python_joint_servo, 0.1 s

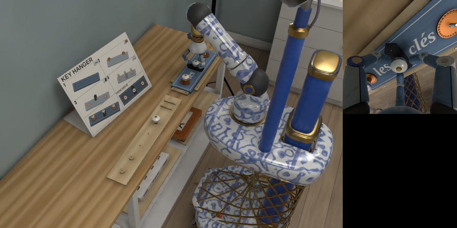R joints 6 51 -46 102 48 49 83, 431 -300 44, 1 0 -100, -93 -38 -1, 44, tips 0 -30 132, 25 15 132, -26 15 132. Torso joints 534. Base. Camera -153 1157 1265, 31 -63 -71, -89 -45 1
arm.servo_j([0.100, 0.886, -0.809, 1.773, 0.845, 0.856, 1.442])
arm.gripper.move(0.044)
arm.move_thumb(0.000, -0.030, 0.132)
arm.move_index(0.025, 0.015, 0.132)
arm.move_middle(-0.026, 0.015, 0.132)
torso.move(0.534)
base.move(0.000, 0.000, 0.000)

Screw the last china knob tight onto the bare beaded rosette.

arm.servo_j([0.102, 0.873, -0.805, 1.775, 0.829, 0.856, 1.403])
arm.gripper.move(0.045)
arm.move_thumb(0.000, -0.031, 0.133)
arm.move_index(0.027, 0.016, 0.133)
arm.move_middle(-0.027, 0.016, 0.133)
